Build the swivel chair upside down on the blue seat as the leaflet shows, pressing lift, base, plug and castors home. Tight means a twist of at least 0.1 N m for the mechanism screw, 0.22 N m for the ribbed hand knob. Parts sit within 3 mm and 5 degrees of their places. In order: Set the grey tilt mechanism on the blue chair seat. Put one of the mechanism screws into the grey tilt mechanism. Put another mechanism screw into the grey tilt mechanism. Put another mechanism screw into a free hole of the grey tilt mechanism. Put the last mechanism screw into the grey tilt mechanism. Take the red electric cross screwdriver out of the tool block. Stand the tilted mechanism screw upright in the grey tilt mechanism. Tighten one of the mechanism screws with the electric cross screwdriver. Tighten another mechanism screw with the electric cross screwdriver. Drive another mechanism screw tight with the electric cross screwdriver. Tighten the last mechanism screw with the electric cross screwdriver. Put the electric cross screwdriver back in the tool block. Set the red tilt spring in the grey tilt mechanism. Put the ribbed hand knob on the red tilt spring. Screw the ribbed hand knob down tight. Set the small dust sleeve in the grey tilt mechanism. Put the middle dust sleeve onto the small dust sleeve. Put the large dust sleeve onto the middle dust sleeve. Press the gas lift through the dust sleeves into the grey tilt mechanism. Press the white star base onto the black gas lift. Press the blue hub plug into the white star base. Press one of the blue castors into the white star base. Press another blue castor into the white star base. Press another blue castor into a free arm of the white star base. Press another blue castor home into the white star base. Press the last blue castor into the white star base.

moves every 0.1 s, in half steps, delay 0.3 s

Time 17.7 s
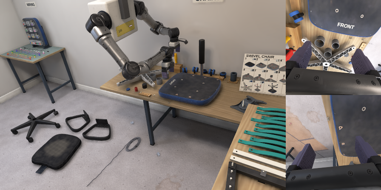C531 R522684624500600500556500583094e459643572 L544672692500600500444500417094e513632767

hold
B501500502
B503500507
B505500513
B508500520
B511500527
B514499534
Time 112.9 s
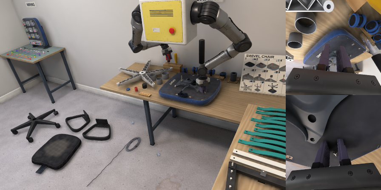C531 R589730623502600493596500528022e648632606 L537702736527592470596471499019e464643697

hold
R500502500500498500494e499504493
R497504497e497508486
R497506492500496500500e498510484
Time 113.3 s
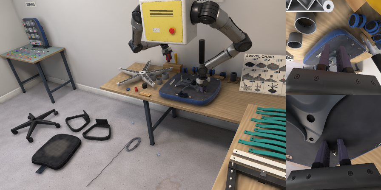C531 R589730623502600493596500528022e648632606 L537702736527592470596471499019e464643697

R499504493e498510484
R501504496e498506488
hold
hold
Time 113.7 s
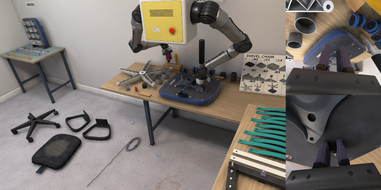C531 R588731623502600494595500530016e647634603 L537702736527592470596471499019e464643697

R501504496498498499494
hold
R501504498498500499497
hold
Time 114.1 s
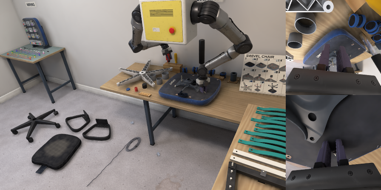C531 R588731623502600494595500530012e647634602 L537702736527592470596471499019e464643697

R501504498500500500497
R501504498500500500497
R499504497498500499497
hold
hold
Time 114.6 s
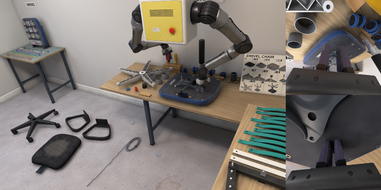C531 R588731623502600494595500531010e647634602 L537702736527592470596471499019e464643697

R499488497
R501472498503500499500
R503462499517502496500
R503462499533506492500
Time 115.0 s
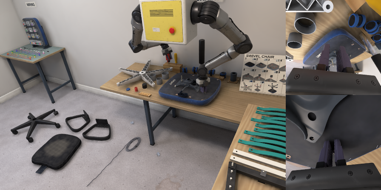C531 R588729622502600494595500531010e648634602 L537702736527592470596471499019e464643697

R500472496546508493500
R498482495556508494500
R495486496559508498500
R489484496560506500500
